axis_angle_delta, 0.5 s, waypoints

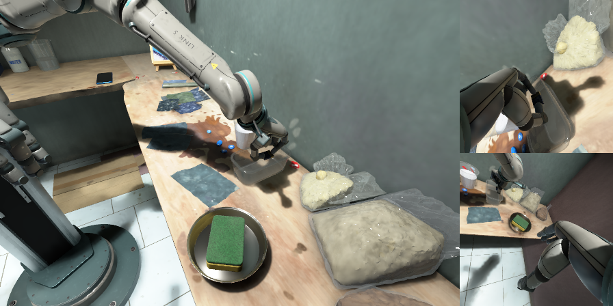R 492 22 260, 0 0 -100, 91 42 0, 93, tips 15 -10 122, 21 103 119, 4 105 123, -13 105 119, -28 101 98. L 670 430 64, -12 6 -99, -45 -89 0, 6, tips 18 -28 105, 18 -66 105, 7 -33 72, -8 -29 66, -17 -31 58. Camera 823 6 422, -42 66 -62, 84 54 2

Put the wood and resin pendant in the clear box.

right position: 0.1 0.0 0.0
left position: 0.1 0.0 -4.8; rotation: 0.22 -0.64 0.73 0.2; gripper: 0.0; thumb: 0.0 -0.2 -0.2; index: 0.1 0.5 -0.2; middle: 0.0 0.0 0.0; ring: 0.0 0.0 -0.2; little: 0.1 0.0 0.1
